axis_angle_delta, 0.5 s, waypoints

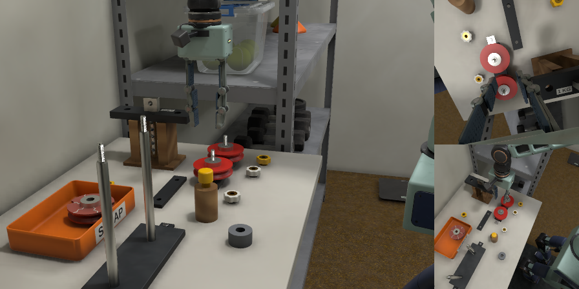R 507 47 128, 0 0 -100, 98 22 0, 42. Base. Camera 22 854 405, 47 -82 -34, -87 -49 -1

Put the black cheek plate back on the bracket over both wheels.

position: 2.0 10.4 -7.0; rotation: 0.93 -0.34 -0.13 0.1
